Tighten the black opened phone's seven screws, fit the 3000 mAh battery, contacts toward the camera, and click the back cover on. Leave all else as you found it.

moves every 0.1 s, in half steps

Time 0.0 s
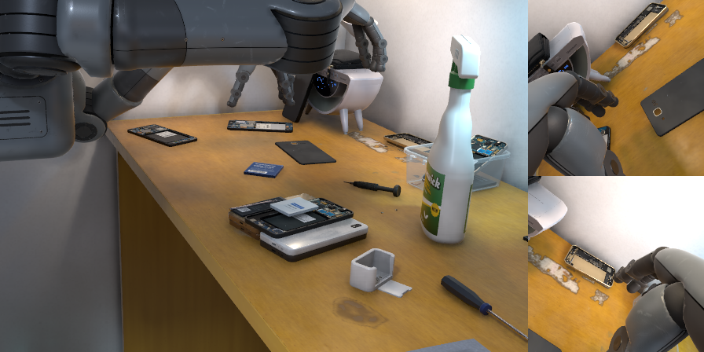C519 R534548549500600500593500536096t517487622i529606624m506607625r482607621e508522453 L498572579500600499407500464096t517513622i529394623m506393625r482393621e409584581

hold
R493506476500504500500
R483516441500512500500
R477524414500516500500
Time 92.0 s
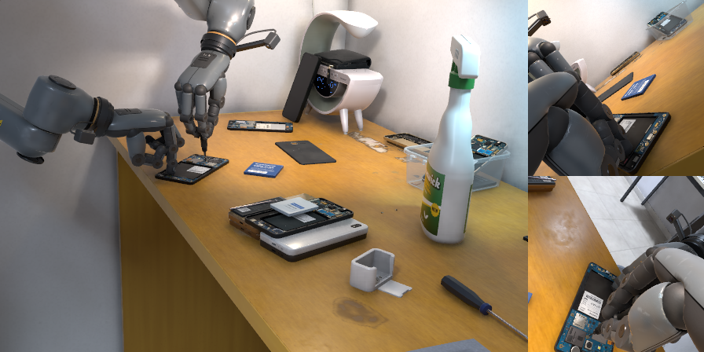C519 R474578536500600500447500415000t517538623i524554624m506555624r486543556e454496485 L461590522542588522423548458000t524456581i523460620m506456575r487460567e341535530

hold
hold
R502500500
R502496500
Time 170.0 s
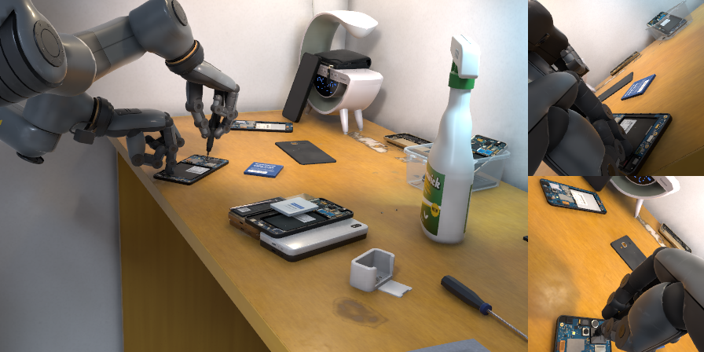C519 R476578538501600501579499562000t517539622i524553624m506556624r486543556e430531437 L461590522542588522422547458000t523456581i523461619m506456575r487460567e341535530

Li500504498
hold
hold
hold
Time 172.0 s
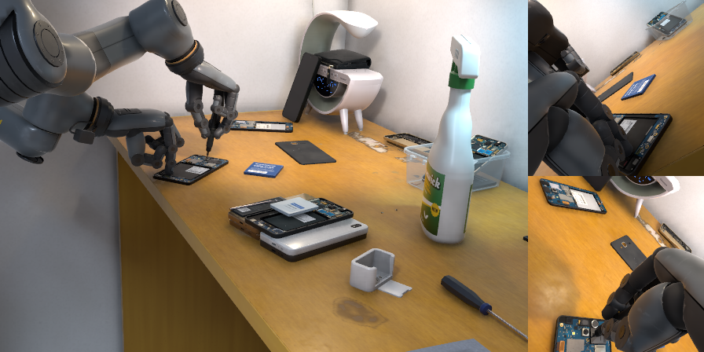C519 R476578538501600501579499562000t517539622i524553624m506556624r486543556e430531437 L461590521542588522422547458000t523456581i523462619m506456575r487460567e341535530

hold
hold
hold
hold
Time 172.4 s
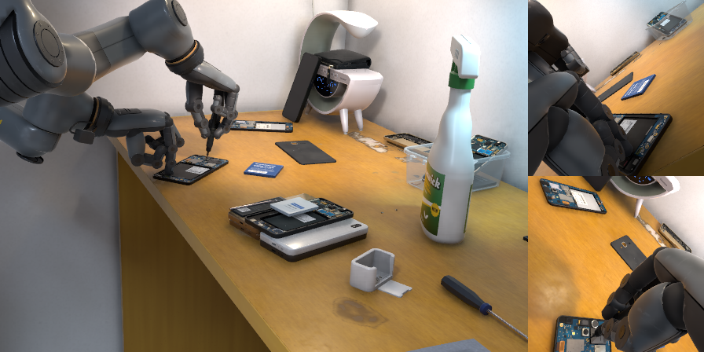C519 R476578538501600501579499562000t517539622i524553624m506556624r486543556e430531437 L461590521542588522422547458000t523456581i523462619m506456575r487460567e341535530

hold
hold
hold
hold
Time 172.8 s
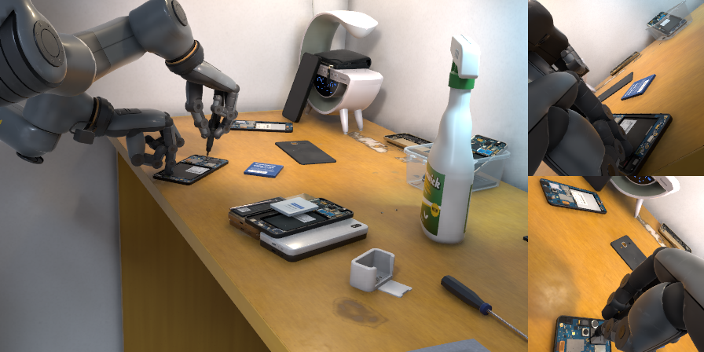C519 R476578538501600501579499562000t517539622i524553624m506556624r486543556e430531437 L461590521542588522422547458000t523456581i523462619m506456575r487460567e341535530

hold
hold
hold
hold
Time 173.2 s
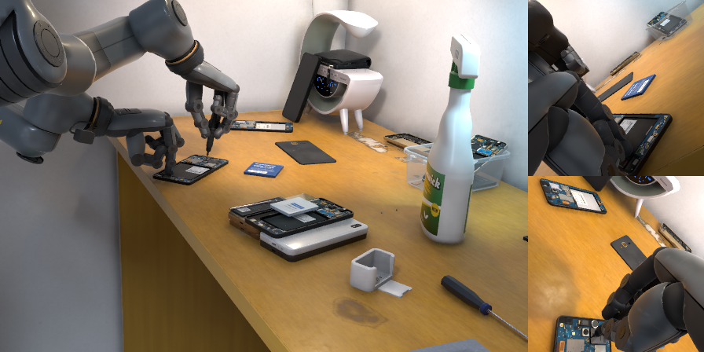C519 R476578538501600501579499562000t517539622i524553624m506556624r486543556e430531437 L461590521542588522422547458000t523456581i523462619m506456575r487460567e341535530

hold
hold
hold
hold
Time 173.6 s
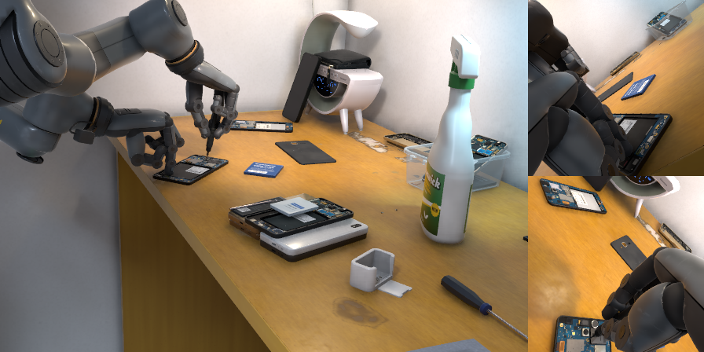C519 R476578538501600501579499562000t517539622i524553624m506556624r486543556e430531437 L461590521542588522422547458000t523456581i523462619m506456575r487460567e341535530

hold
hold
hold
hold
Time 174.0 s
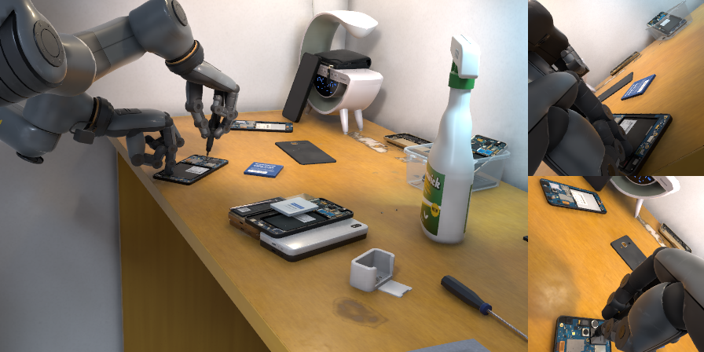C519 R476578538501600501579499562000t517539622i524553624m506556624r486543556e430531437 L461590521542588522422547458000t523456581i523462619m506456575r487460567e341535530

hold
hold
hold
hold
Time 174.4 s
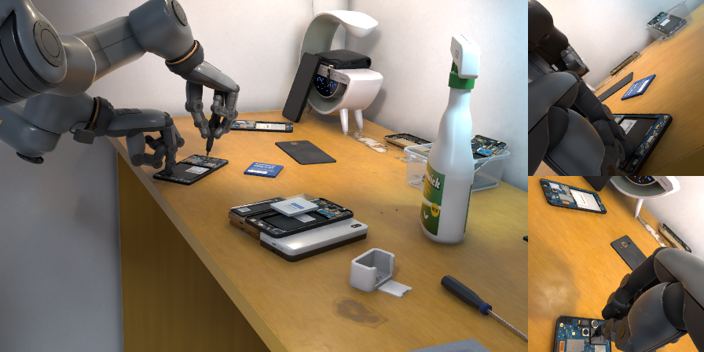C519 R476578538501600501579499562000t517539622i524553624m506556624r486543556e430531437 L461590521542588522422547458000t523456581i523462619m506456575r487460567e341535530

hold
hold
hold
hold
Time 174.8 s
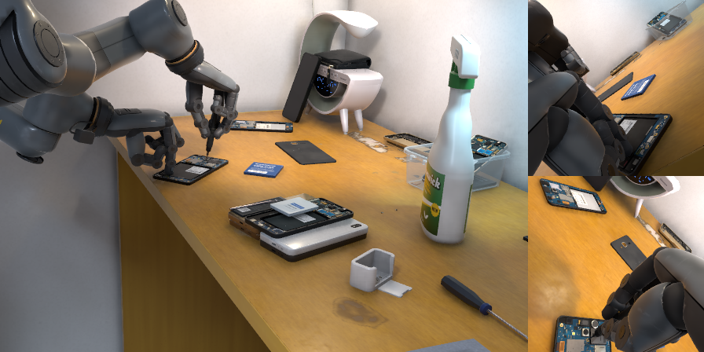C519 R476578538501600501579499562000t517539622i524553624m506556624r486543556e430531437 L461590521542588522422547458000t523456581i523462619m506456575r487460567e341535530

hold
Li500503499
hold
hold
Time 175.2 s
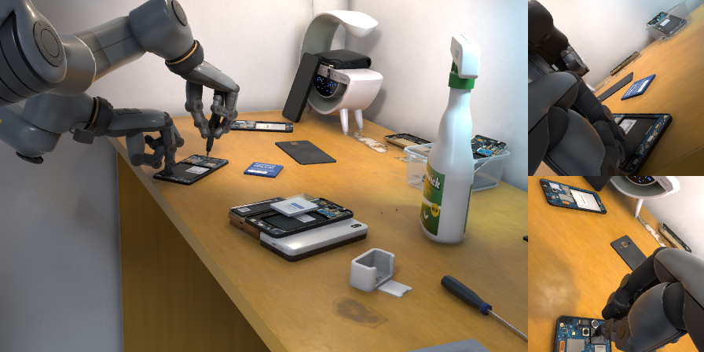C519 R476578538501600501579499562000t517539622i524553624m506556624r486543556e430531437 L461590521542588522422547458000t523457581i523462620m506456575r487460567e341535530

hold
Li500502499
hold
Li500501499
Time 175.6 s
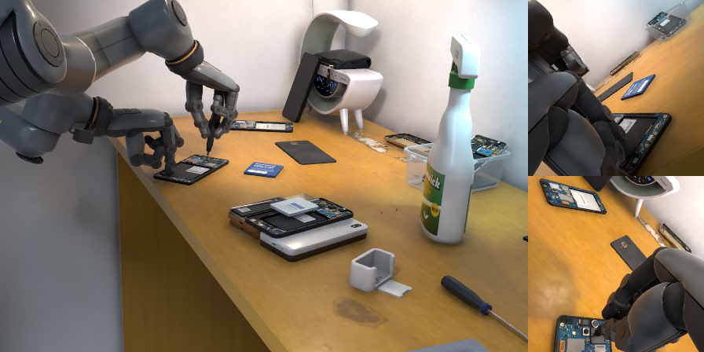C519 R476578538501600501579499562000t517539622i524553624m506556624r486543556e430531437 L461590521542588522422547458000t523457581i523461620m506456575r487460567e341535530

hold
hold
hold
hold
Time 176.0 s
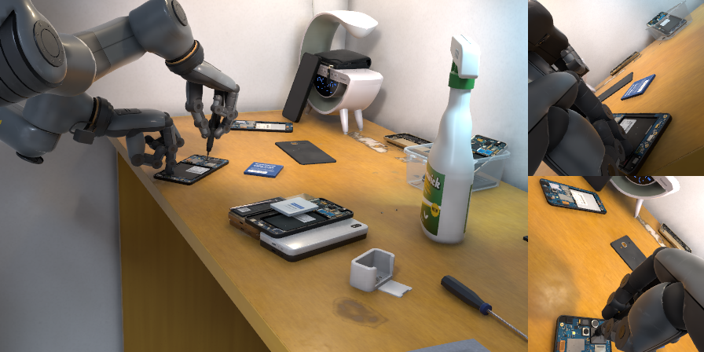C519 R476578538501600501579499562000t517539622i524553624m506556624r486543556e430531437 L461590521542588522422547458000t523456581i523461620m506456575r487460567e341535530

hold
hold
hold
hold
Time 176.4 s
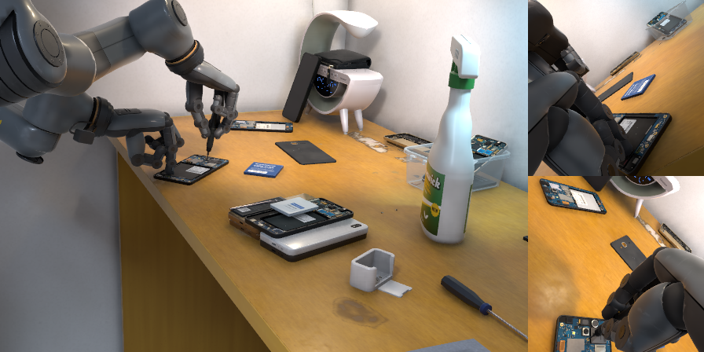C519 R476578538501600501579499562000t517539622i524553624m506556624r486543556e430531437 L461590521542588522422547458000t523456581i523461620m506456575r487460567e341535530

Li500502499
hold
hold
hold
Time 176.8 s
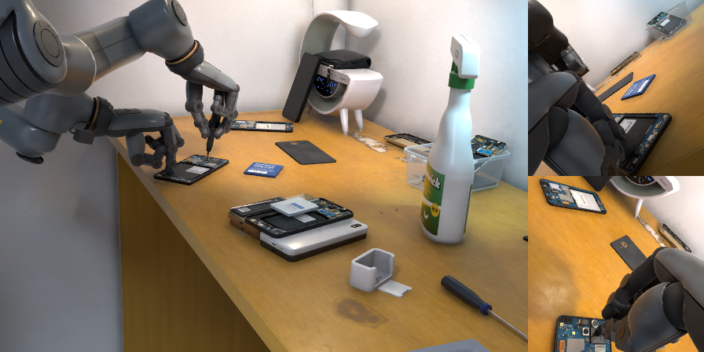C519 R476578538501600501579499562000t517539622i524553624m506556624r486543556e430531437 L461590521542588522422547458000t523456581i523461620m506456575r487460567e341535530

hold
hold
Rt500520492m500482490 Li500503499
hold
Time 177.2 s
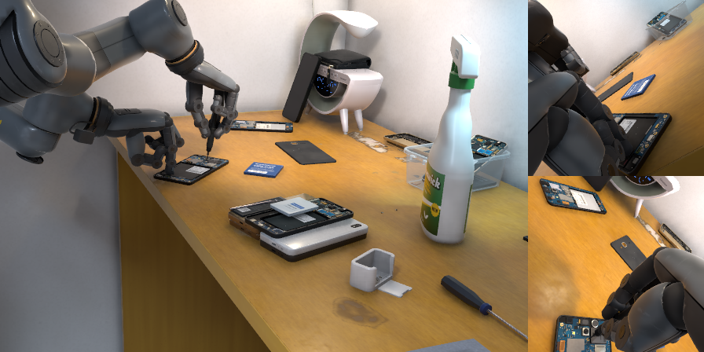C519 R476578538501600501579499562000t517538622i524553624m506556624r486543556e430531437 L461590521542588522422547458000t523456581i523461620m506456575r487460567e341535530

hold
hold
Li500502498
Li500502499
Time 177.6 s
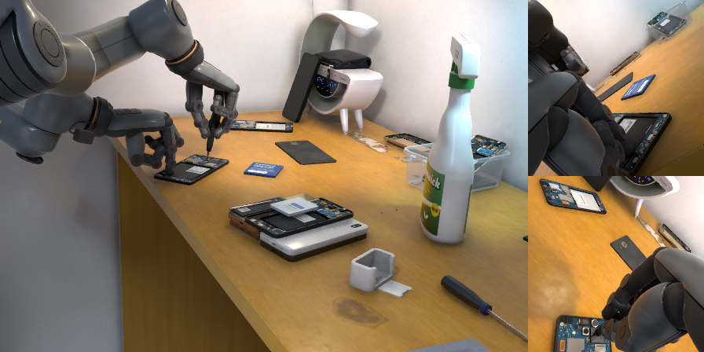C519 R476578538501600501579499562000t517538622i524553624m506555624r486543556e430531437 L461590521542588522422547458000t523456581i523461620m506456575r487460567e341535530

hold
hold
hold
Li500502499
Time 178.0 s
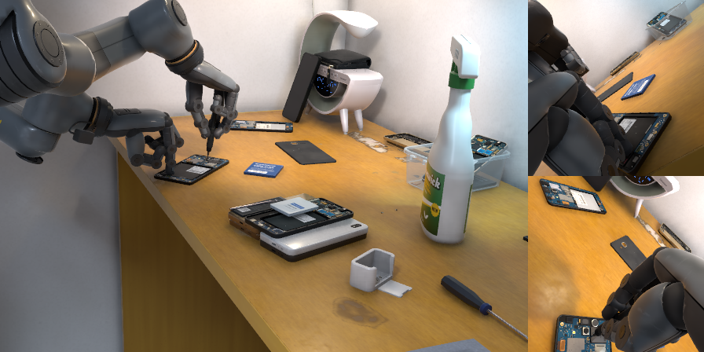C519 R476578538501600501579499562000t517538622i524553624m506555624r486543556e430531437 L461590521542588522422547458000t523456581i523460620m506456575r487460567e341535530

hold
Li500501499
hold
hold
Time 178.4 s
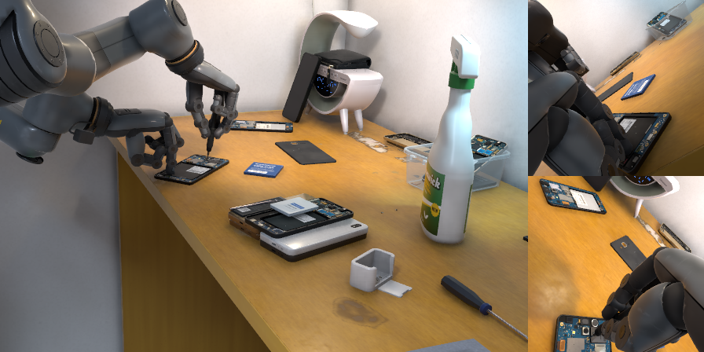C519 R476578538501600501579499562000t517538622i524553624m506555624r486543556e430531437 L461590521542588522422547458000t523456581i523460620m506456575r487460567e341535530

hold
R500496500 Li500502499
R500486500500496502500
R501484502500478500500
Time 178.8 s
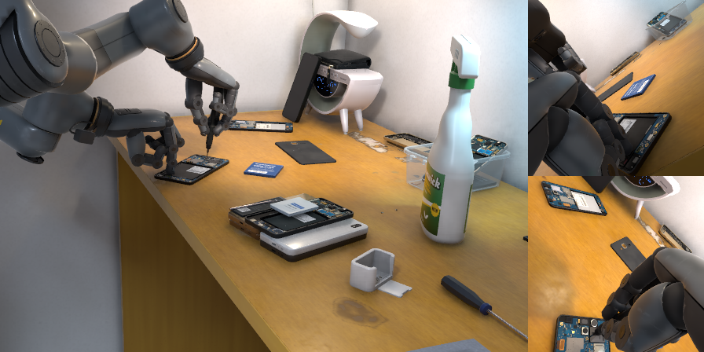C519 R476576538500600500577500564000t516538623i524553624m506555624r486543556e430531437 L461590521542588522422547458000t524456581i523460620m506456575r487460567e341535530

R501490504500452500500 Li500503499
R497496505500422500500e572458464
R492496508500400500500
R489494510500390500500 Li500503498
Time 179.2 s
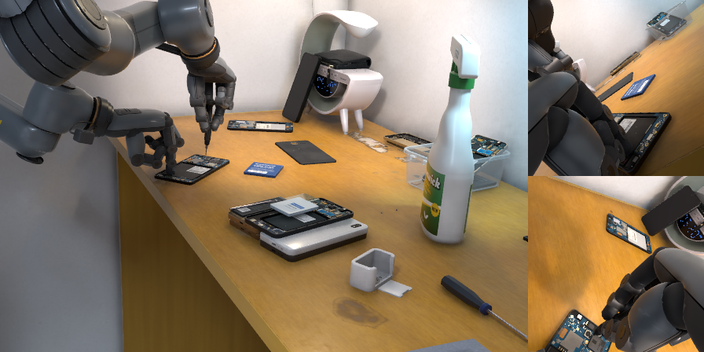C519 R474575539501600500536500593000t516538623i524553624m506555624r486543556e444523430 L461590521542588522422547458000t523456581i523460620m506456575r487460567e341535530

R487496511500388502500
R487498511500390502500e578428543
R487498513500390502500e552450566
R485500513500388502500
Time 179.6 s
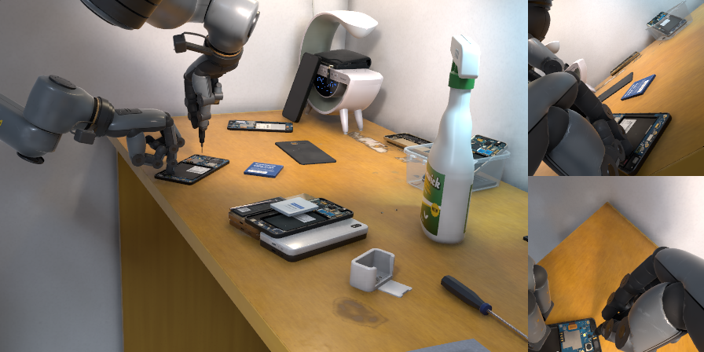C519 R471575541501600499448501586000t516538623i524553624m506555624r486543556e460508438 L461590521542588522422547458000t523456581i523461620m506456575r487460567e341535530

R485500513500388502500
R485502511500386502500 Li500503498
R487504509500386502500 Li500504498
R492504506500386500500
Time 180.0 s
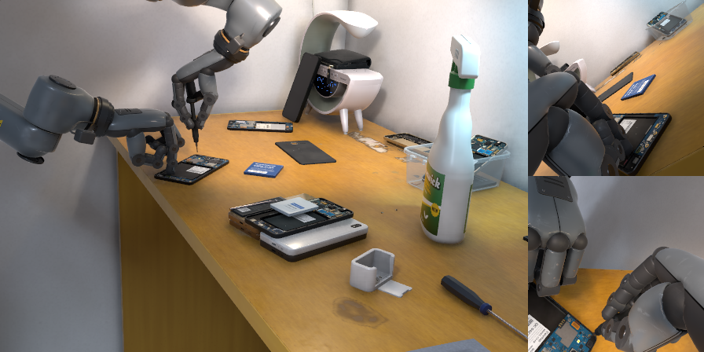C519 R469576543500600501402500520000t516538623i524553624m506555624r486543556e462503461 L461590522542588522422547458000t524456581i523461620m506456575r487460567e341535530

R495504503500392500500
R498502500498428500500 Li500504498
R500500500498470500500
Rt502521492m500483490
